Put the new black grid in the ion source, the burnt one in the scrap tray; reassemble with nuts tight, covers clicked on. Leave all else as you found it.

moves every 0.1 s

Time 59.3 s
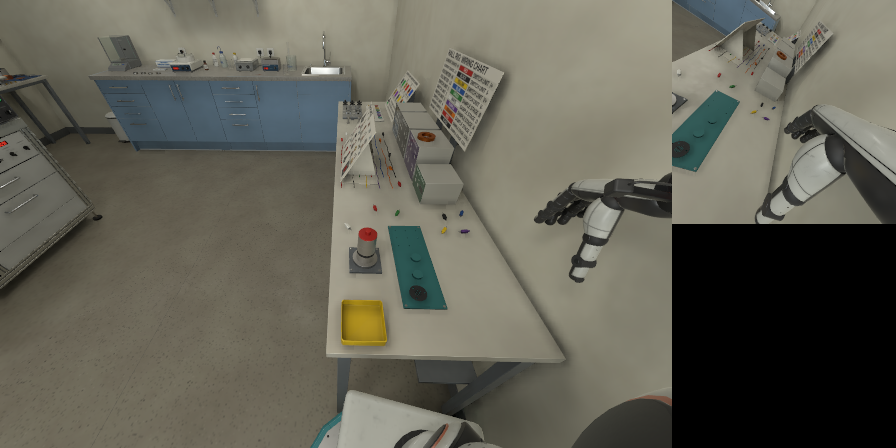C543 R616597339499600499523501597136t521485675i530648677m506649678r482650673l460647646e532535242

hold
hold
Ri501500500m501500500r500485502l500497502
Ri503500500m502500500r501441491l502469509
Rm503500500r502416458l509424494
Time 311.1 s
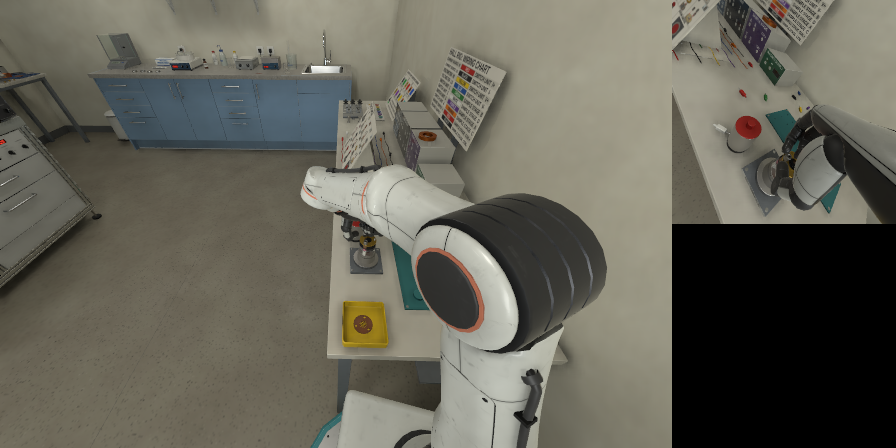C543 R517644389504600503587495550006t524547654i526588657m509561606r486557594l470555585e528540278

R509501484
R512501481
R518501486i498497498
R523501493i497497498
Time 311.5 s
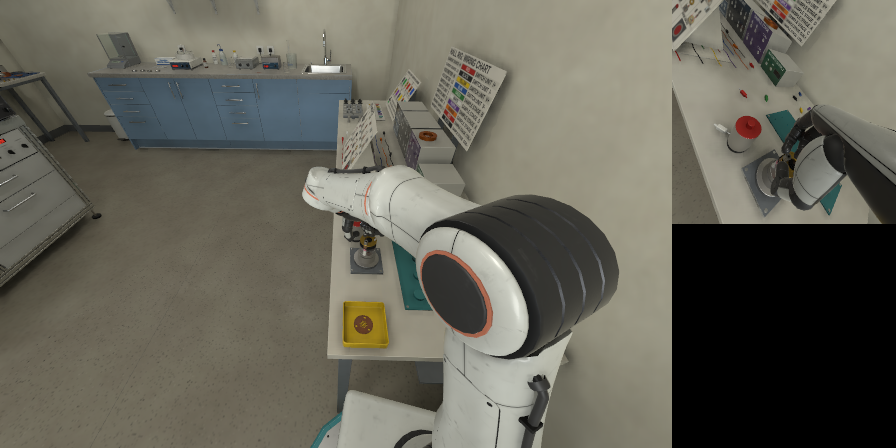C543 R519644389504600503586495551005t524547655i527585657m509561606r486557594l470555585e529540277

R519500497
R507498504
R499499512i499502501
R501501514
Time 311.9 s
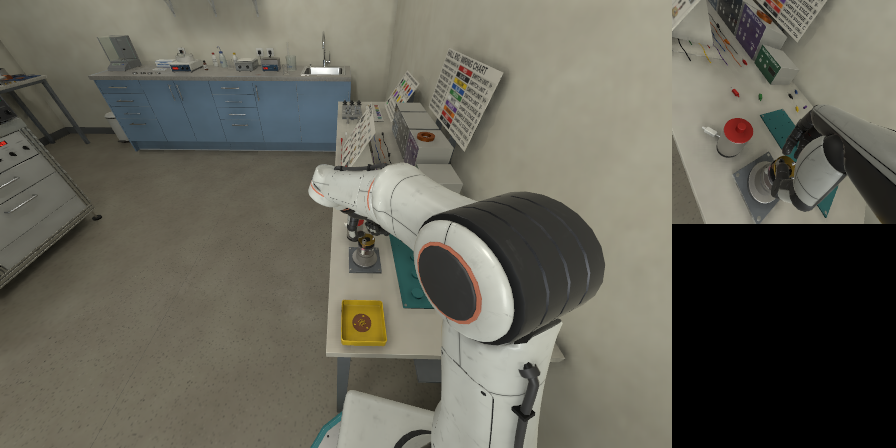C543 R522645391504600502588496548008t522544655i525585656m509562606r486557594l470555585e528541281

R503500513t503504499
R501501510t504507499i500501500
R491500499t503509498
R481500488
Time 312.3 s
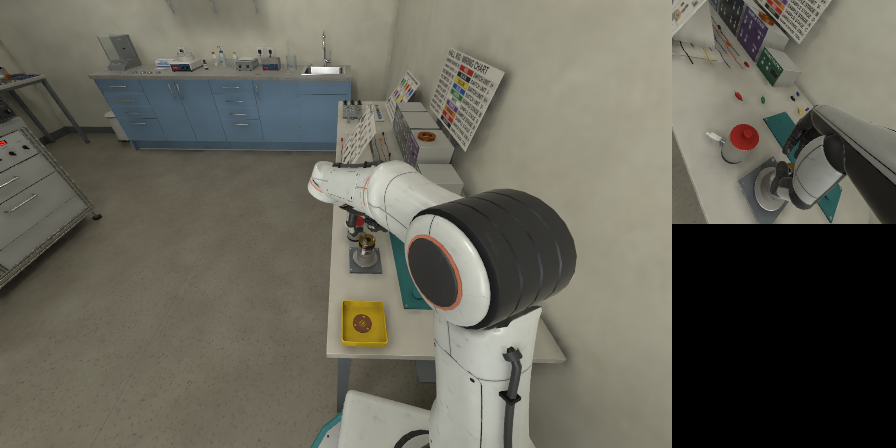C543 R520645394504600502588496547004t525549655i525586657m509562606r486557594l470555585e527542283

R487499485t500499500
R501499487t499498500
R507499489
R507500486t499499500
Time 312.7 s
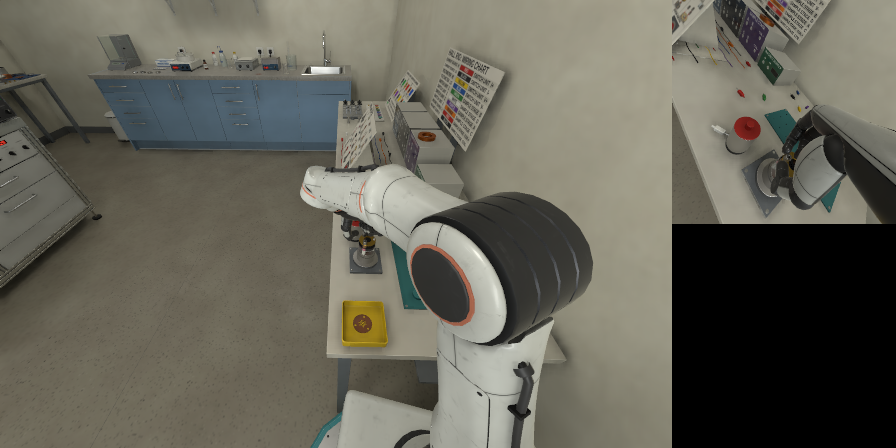C543 R517644390504600503587495548005t525548654i526587657m509562606r486557594l470555585e527541280

R508500482i499499500
R510500481
R517501487
R522502495i497497498
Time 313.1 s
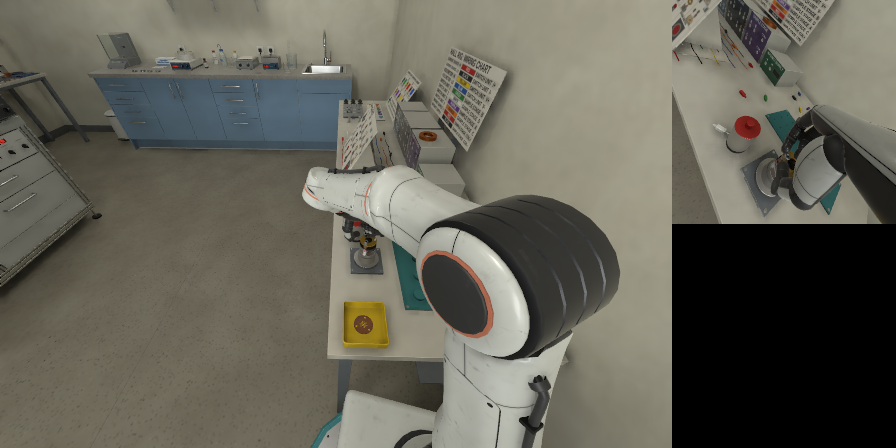C543 R519644389504600503586495550005t524548654i527586657m509562606r486557594l470555585e529539277

R518501499
R505497506
R499499512i500501500
R501501513
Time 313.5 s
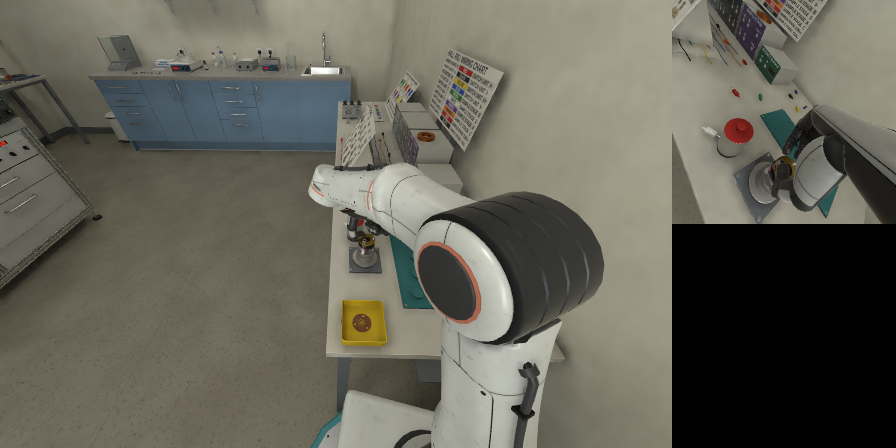C543 R522645391504600502588496548008t521544655i525585656m509562606r486557594l470555585e528541281

R503500513t504504499
R502501511500499500500t506507499
R495501501500495500500t505509498
R489500490500489500500
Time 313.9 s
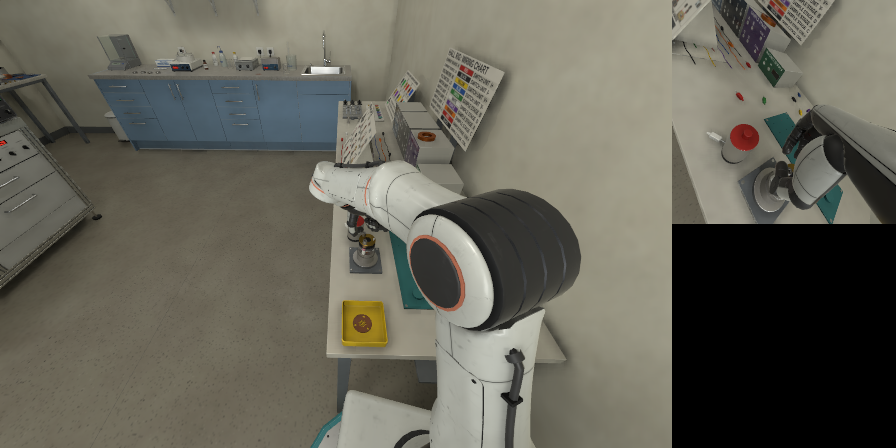C543 R521645394504600501586496550004t526548654i525586656m509562606r486557594l470555585e528542283

R493499484501486500500t499500500
R503499484501487500500t498498500
R505500490
R503499496500498501500
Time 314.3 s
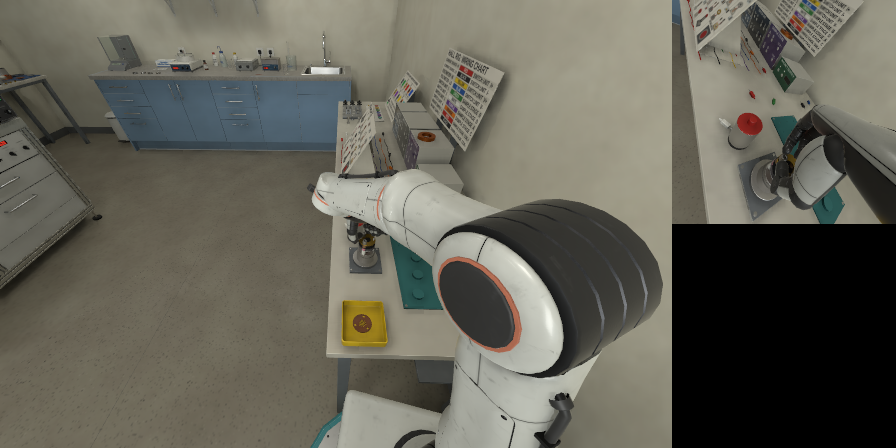C543 R520645389504600503576495564004t525548654i525586656m509562606r486557594l470555585e531538275

hold
hold
R501500499500500500500t500503500i500498500
Rt499505500i500496500
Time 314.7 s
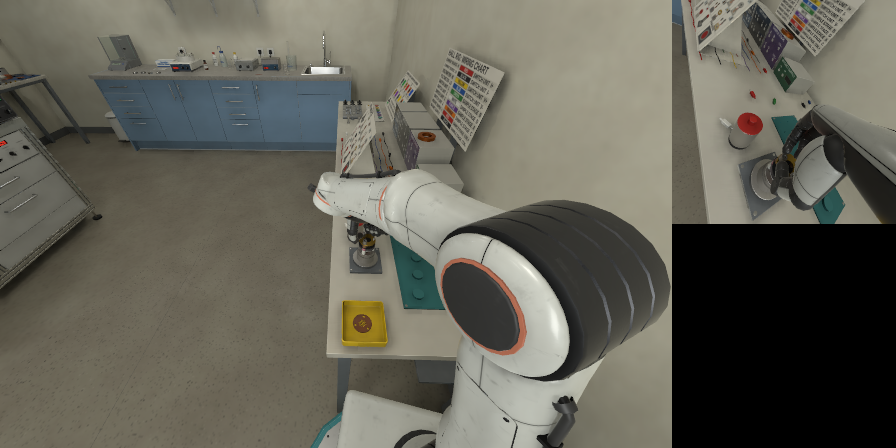C543 R520645389503600503576496565004t525548654i525586656m509562606r486557594l470555585e531538275

Ri500495500
Rt500503500i500501500
Rt500503501i500501500
hold
Rt500498500i500499500
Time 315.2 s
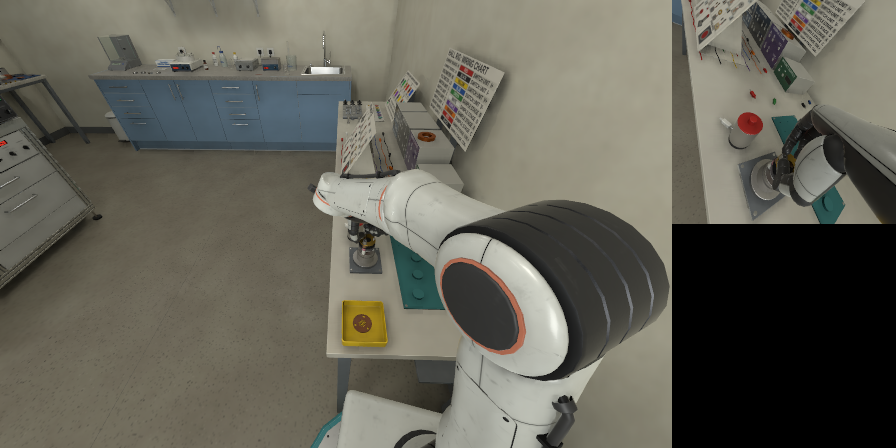C543 R520645389503600503576496565000t524553655i525585657m509562606r486557594l470555585e531538275

Rt502507495i502490495m500500497r500500498l500500498
Rt503516490i504482490m500499495r500500496l501500496
Rt504523487i505477486r500500496l501501496
R500498499500501500500m500500495r500500496l501501496
R500498499500508500500i503478487m500500495r500500496l501501496
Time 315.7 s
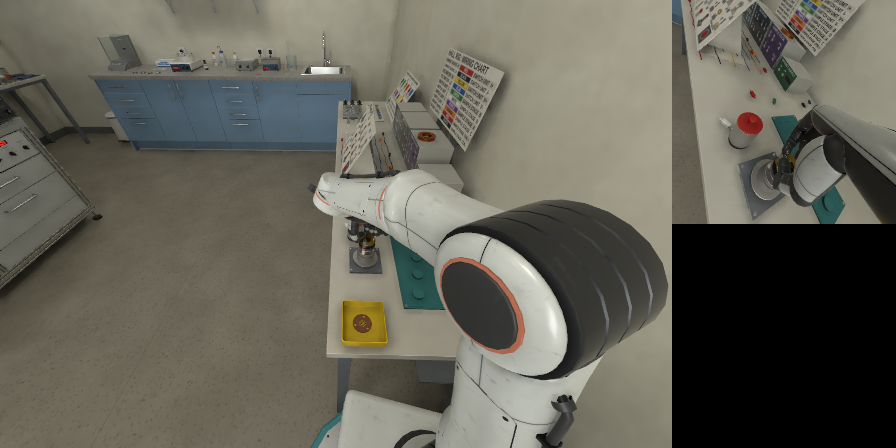C543 R520645389503600502577496564000t524555653i526582656m509561600r486557590l470556580e531538275

R500498499500515500500r500500496
R500498499500518500500t504522488m500500496r500501496l501501497
R500499499500518500500m500500496r500501496l500501497
R500499499500518500500
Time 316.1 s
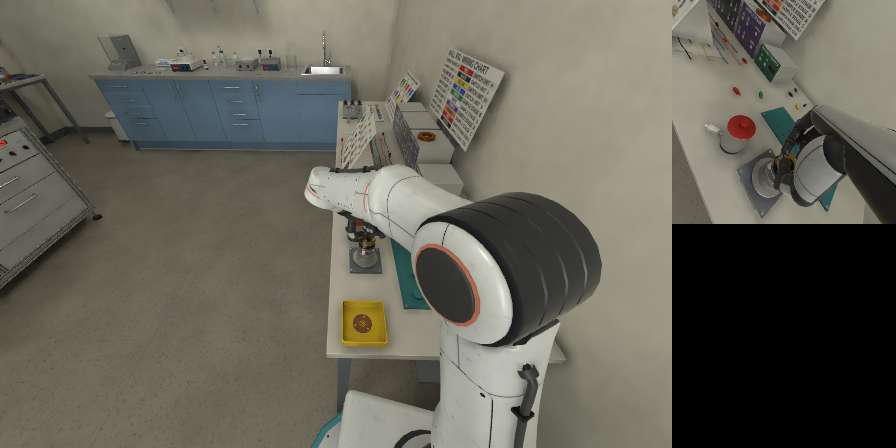C543 R520645389504600502590496544000t523555654i527582656m509561594r486557585l470557576e528541281

R500499498500517500500m500501496r500501496l500501497
R501499498500511500500
hold
Rt507522487m500502498r499502498l500501499
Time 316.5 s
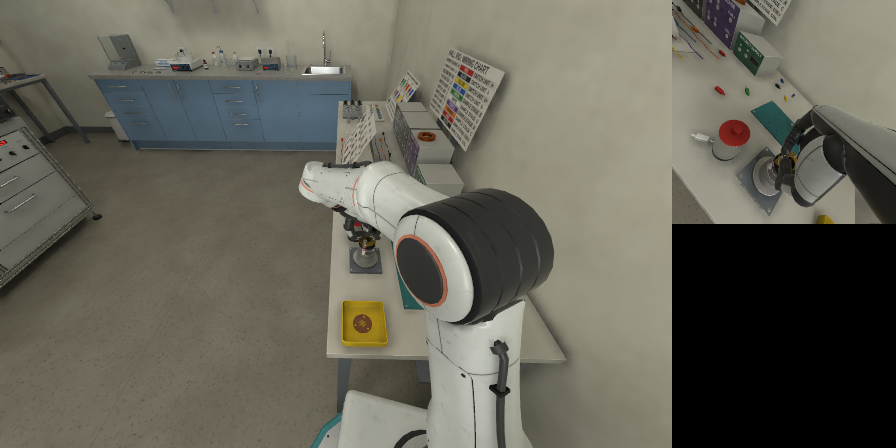C543 R520645389504600501596496528000t521555654i527582656m509563590r486559580l469559573e525543285

hold
R501499499
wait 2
Rt508522487r500502499
Rt507519490i502480489r500501499
R501499498t503508496i501491496
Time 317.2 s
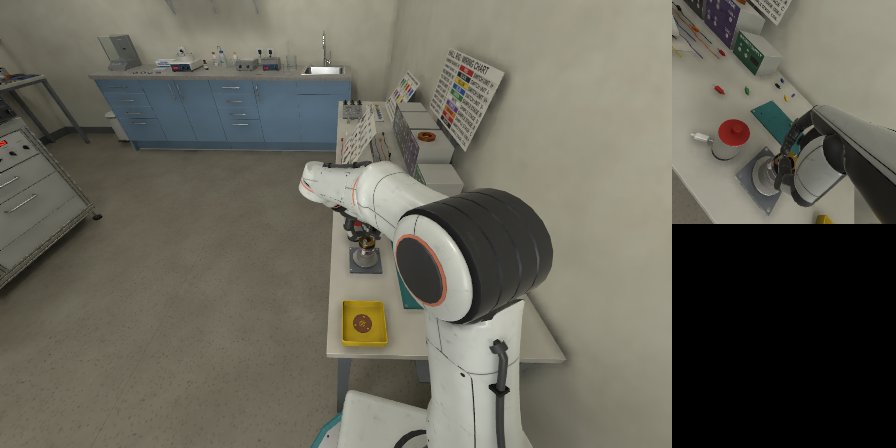C543 R520645389504600501596496528000t523555654i531581656m509564589r486561579l469559572e525543286

R501498499t499500500i499500500r500499500
Rt498499500i497502500
R501499498t499498500i499502500
Rt500498499i499502499
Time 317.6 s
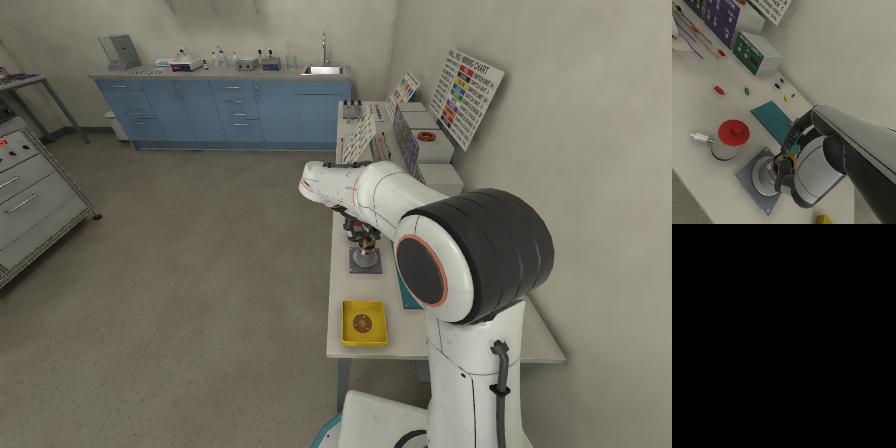C543 R520645389504600501596496528000t521553654i528584657m509564589r486560580l469559573e525543286

Rt500495500i499504500m500500501r500500501l500500501
Rt502488501i497511500m500499507r500497504l500499502
Rm500497510r500498509l501497507
Rt503492501i498505500m500498511r500499507l501498504
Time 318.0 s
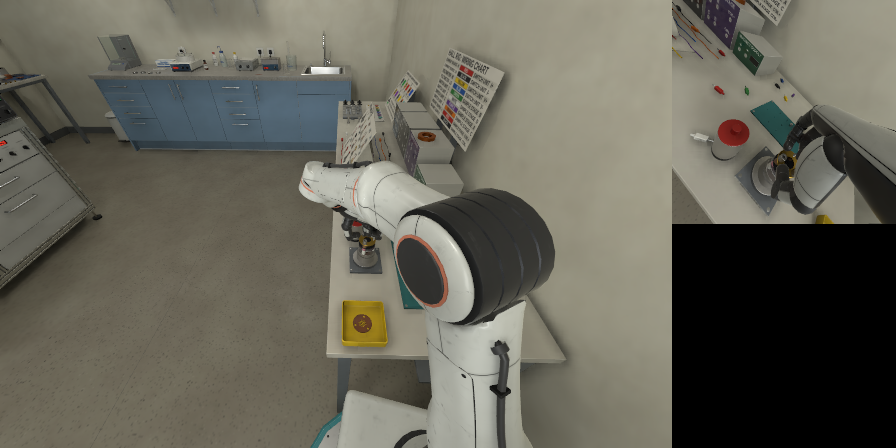C543 R520645389504600501596496528015t523542655i525594657m509562597r486557586l469557577e525543285

Ri499500500m500500508r500500504l501498507
Rm500501506r500500503l501499506
R501499499
Rm500500502r500500503
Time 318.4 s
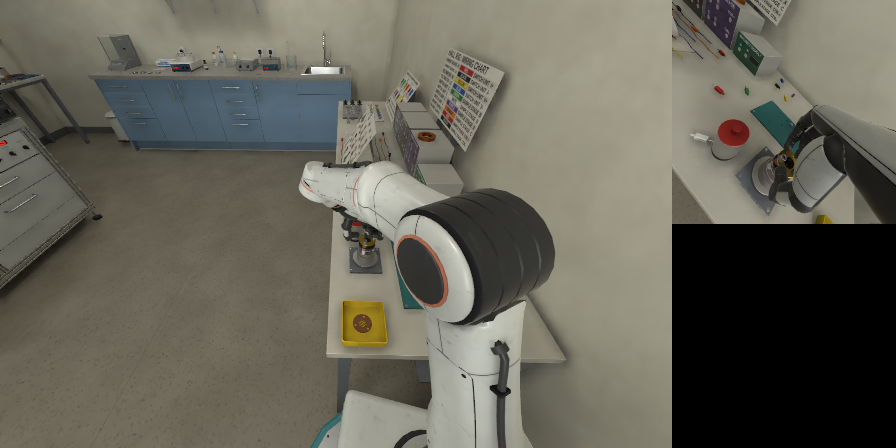C543 R520645389504600501596496528017t524540655i524594657m509562605r486557591l470556584e525543285

Rr500500503l500500501
Rr500500503
hold
R501493499
R501487499
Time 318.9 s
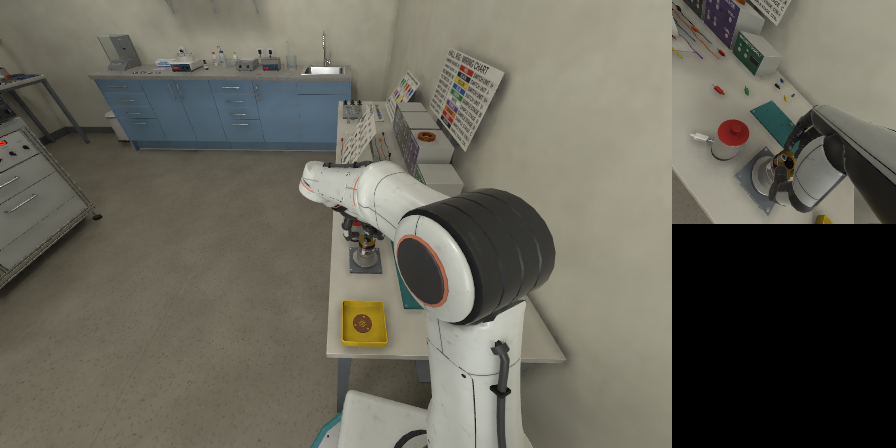C543 R520644389504600501596496528017t524540655i524594657m509562605r486557593l470556584e526543285

R504486499
R509490499500501500500
R520494501500503500500
R531497503500504500500
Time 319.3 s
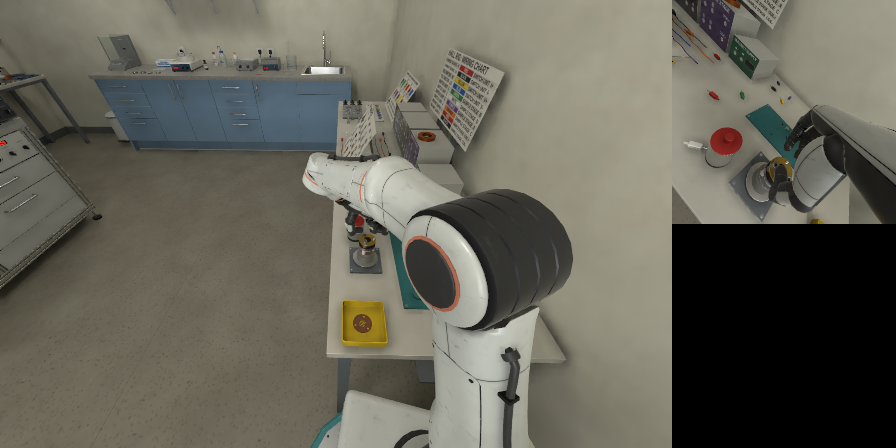C543 R524640389504600501596496526017t524540655i524594657m509562605r486557593l470556584e527542284

R543499504500505500500
R552499505500506500500
R558499505500507500500
R560499506501507499500
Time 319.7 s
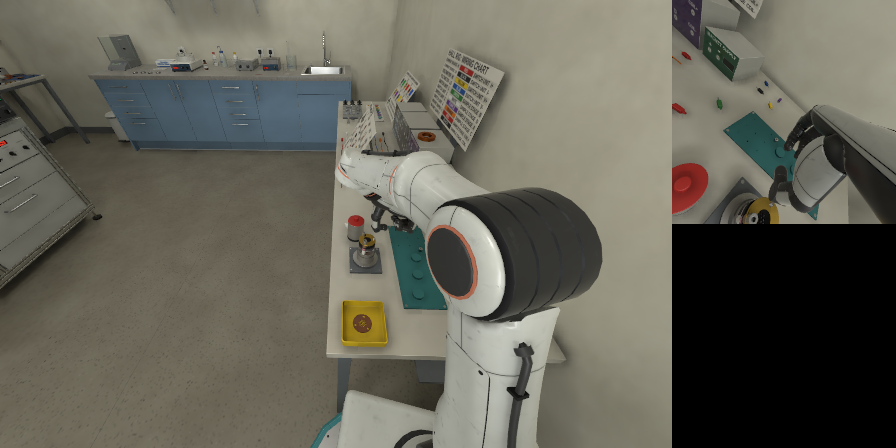C543 R546640392503600500598497518017t524540655i524594657m509562605r486557593l470556584e533542285

R556504505501508499500
R551511504500508499500
R539525503500507499500
R526537503501506499500
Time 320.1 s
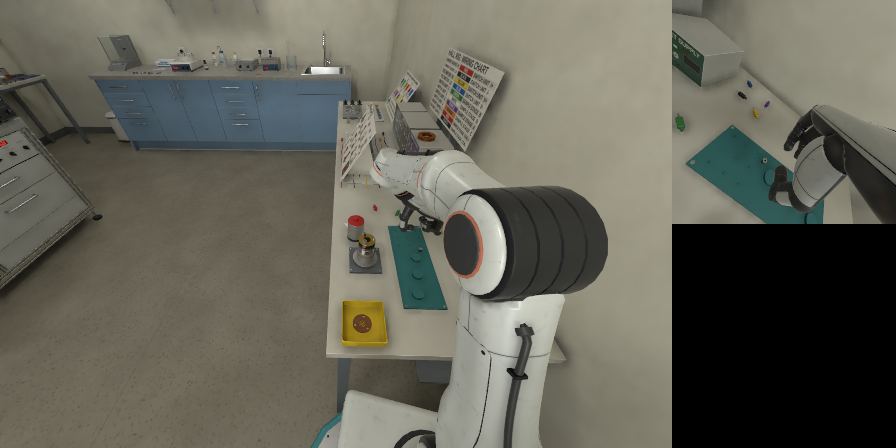C543 R567645394503600500600497507017t524540655i524594657m509562605r486557593l470556584e538544290

R516545501501506498500
R510544500501506498500
R505535499501504499500
R503526499500503500500
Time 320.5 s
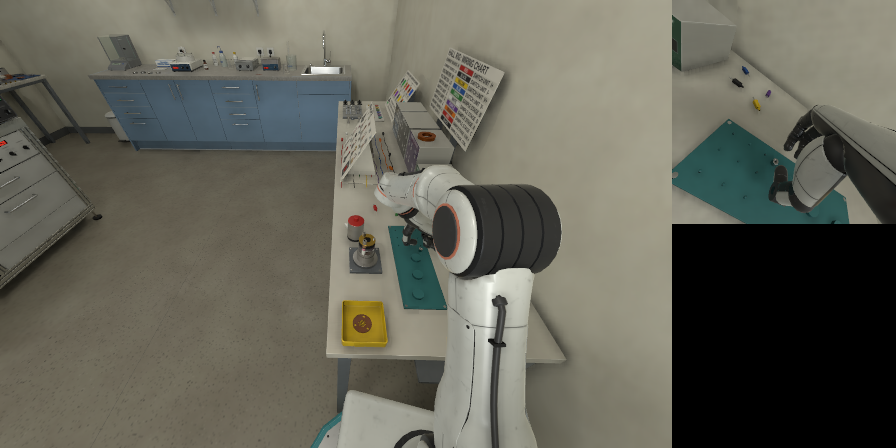C543 R572664394504600500600496499017t524540655i524594657m509562605r486557593l470556584e539550299

R502513499
hold
hold
hold
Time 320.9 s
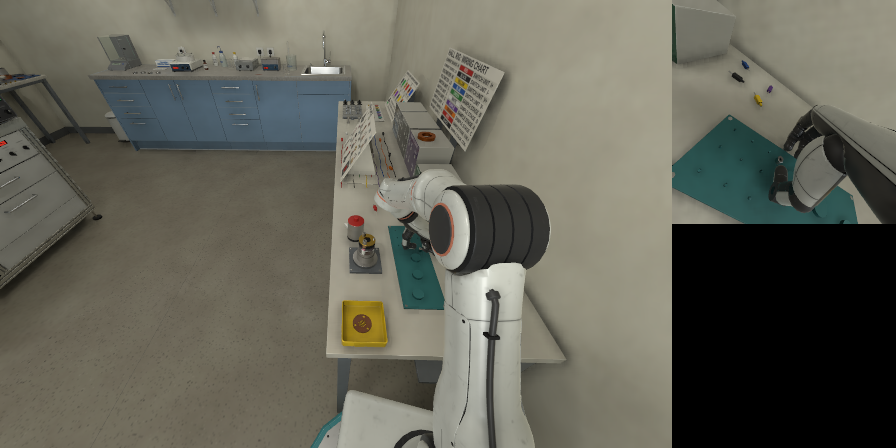C543 R572667395504600499600496497017t524540655i524594657m509562605r486557593l470556584e539551301

hold
hold
hold
R500499500
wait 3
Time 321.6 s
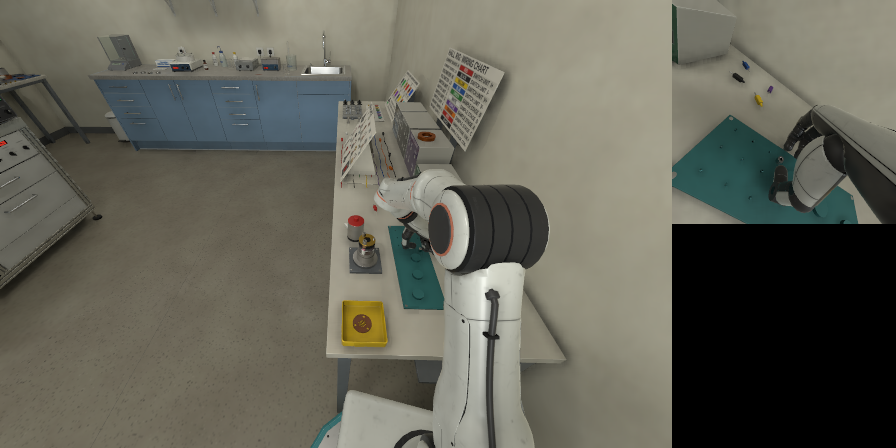C543 R572667395504600499600496497017t524540655i524594657m509562605r486557593l470556584e539551302

R500505499t500504500i500495500
R501510499t500505500
R501510499i500495500
R501506499i501495500
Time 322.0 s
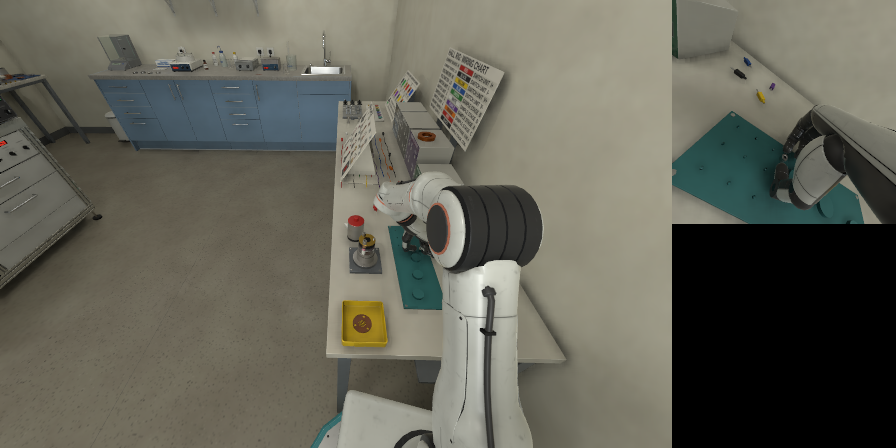C543 R572671395504600499600496497010t524544655i525589657m509562605r486557593l470556584e539552303

R501503499t500502500i501495500
Ri501495500
Rt500503500i500495500
Rt500504500i500495500
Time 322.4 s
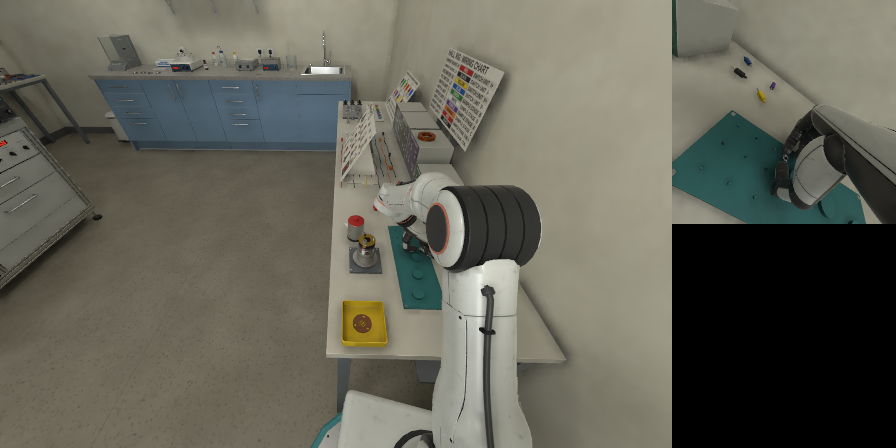C543 R573672395504600499600496497004t524547655i526583657m509562605r486557593l470556584e539553303

Rt500504500i500495500
Rt500504500i501495500
Rt500499500i500499500
R500500499t500502498i500498498r500500499
Rt501504497i501496497m500500496r500500496l501501497
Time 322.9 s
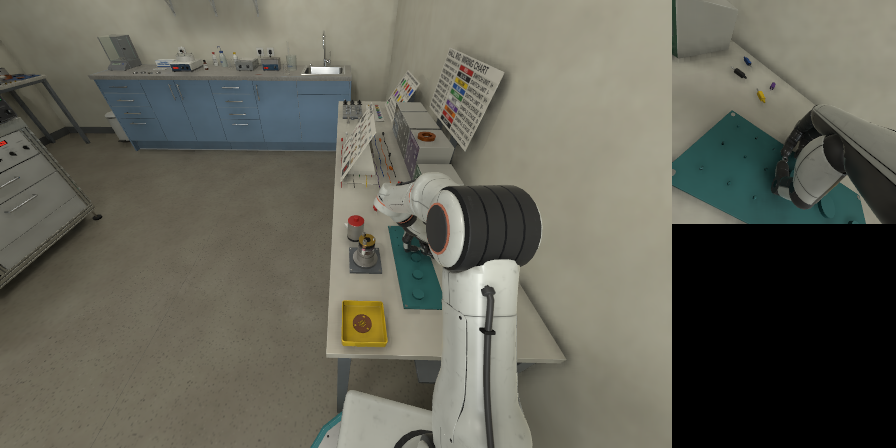C543 R573671395504600499600496497001t524549655i526580657m509562605r486557593l470556584e539553303

Rt501507497i501494497l501501496
R500498499t501503499i501496499m500500495r500500496
R500492499t500502500i500498500m500500495r500500496l501501496
R499486499501499500500i500498499r499500496
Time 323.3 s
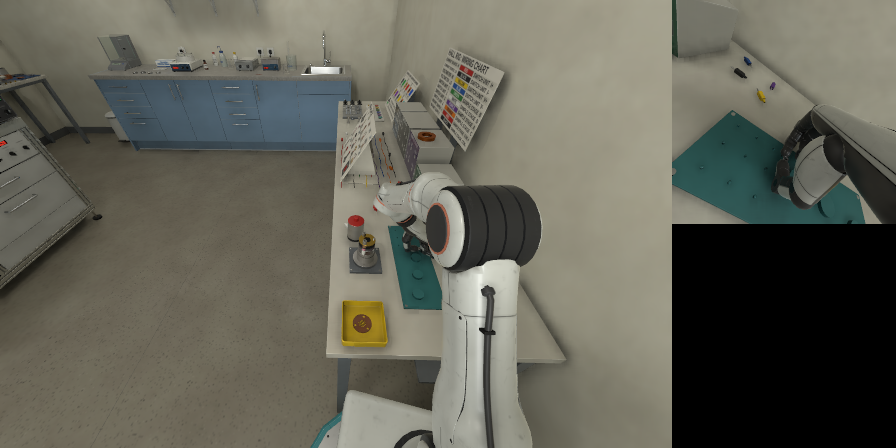C543 R572671395504600499600496497000t525550654i526579657m509562599r486557588l470557580e539552303

R496483498501494500500m500500496r499501496l500501497
R492482496500488500500m500501496l500501497
R487477496500481500500t500503499i500497499r500502498
R483471495500476500500i501496498m500501497r500502498l500500498
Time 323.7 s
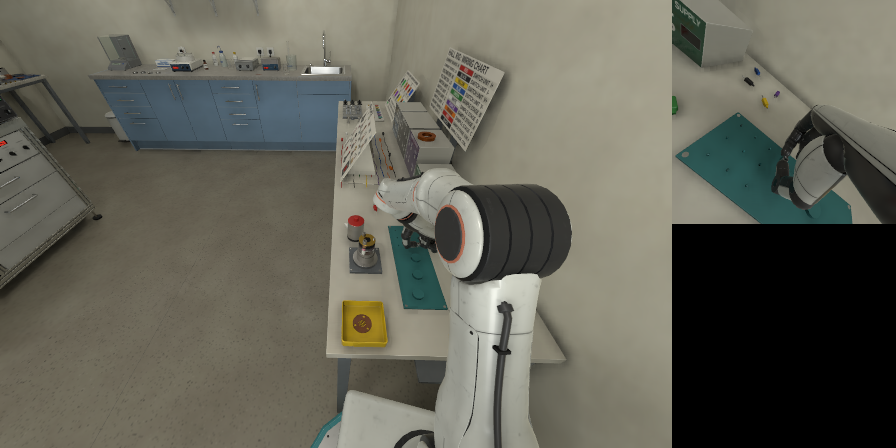C543 R569663394504600501599496515000t524550655i526579657m509563594r486558584l470558576e539546294

R481467494500474500500t501504498m500500497r500501497l500500498
R480466494500472500500t501505498i501495498m500501497r500501497l500501498
R479470494500472500500t501506497i501495497m500501497r500501497l500501498
R478474493501472500500i501494497
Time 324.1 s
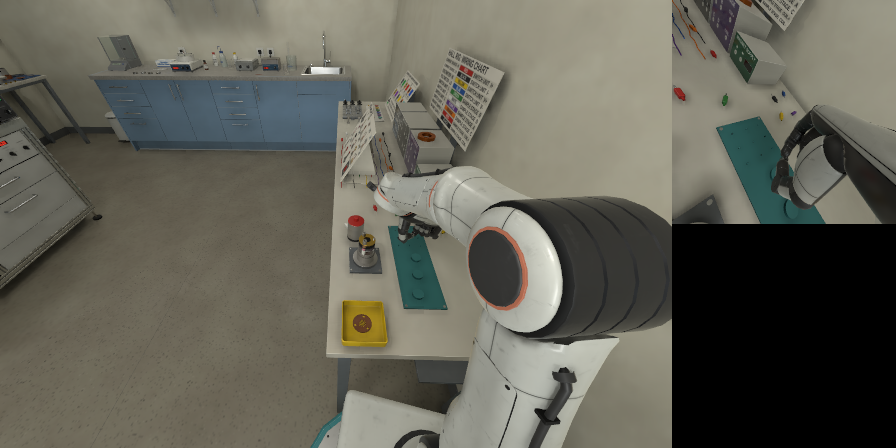C543 R560649392504600502584495554000t525550654i526579657m509564590r486560581l469559574e539538277

R474478492501471501500r499501498
R471481492500472501500t501507498i501493497
R468487492500472501500l501500499
R466492491500472501500
